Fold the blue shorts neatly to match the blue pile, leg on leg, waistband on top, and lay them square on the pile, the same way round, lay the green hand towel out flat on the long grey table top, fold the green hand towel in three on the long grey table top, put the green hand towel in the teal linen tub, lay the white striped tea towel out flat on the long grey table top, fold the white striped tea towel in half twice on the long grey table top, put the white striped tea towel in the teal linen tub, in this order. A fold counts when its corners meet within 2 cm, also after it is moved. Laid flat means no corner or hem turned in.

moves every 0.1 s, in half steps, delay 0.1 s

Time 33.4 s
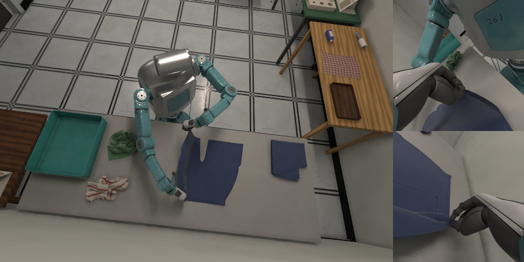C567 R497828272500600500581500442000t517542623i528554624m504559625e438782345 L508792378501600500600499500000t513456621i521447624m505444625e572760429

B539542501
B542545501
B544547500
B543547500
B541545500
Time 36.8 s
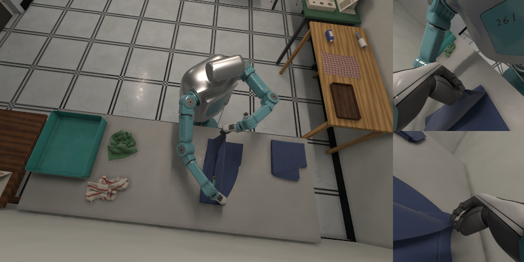C567 R558828266500600500582501442000t517542623i528554624m504558625e501786339 L569792372500600500600500501000t513456621i521447624m505444625e641760419

R466498505 L468498505 B511511501
R465502502 L467500503 B511512501
R465500502 L464500504 B511512500
R466500504 L466500504 B512512500
R464500504 L464500504 B512512500
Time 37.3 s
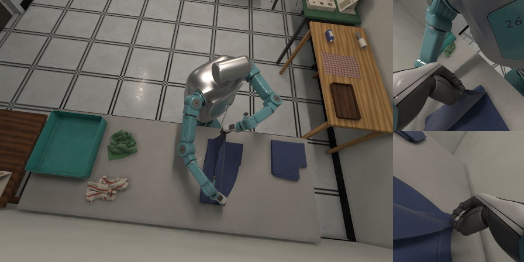C567 R559828266500600500582500442000t517542623i528554624m504558625e502787339 L569792372500600500600500501000t513456621i521447624m505444625e645760415

R464500504 L467500503 B511512500
R464498504 L466498504 B511511501
R466500504 L466498504e482492491 B511511501
R469500503 L467500503e480490490 B511511500
R470500501 L471500502e482492491 B510511500
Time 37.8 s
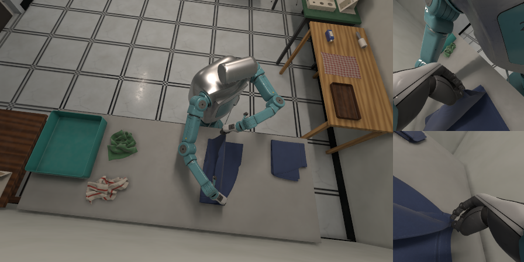C567 R559828266500600500582500442000t517542623i528554624m504558625e503788339 L569792372501600500600499501000t513456621i521447624m505444625e648759411

R471500504 L471500504 B510510500
R471500504 L473500505 B509509500
R474500501 L475500503 B508509500
R478500502 L478498502 B507508501
R480498503 L480498503 B507507501
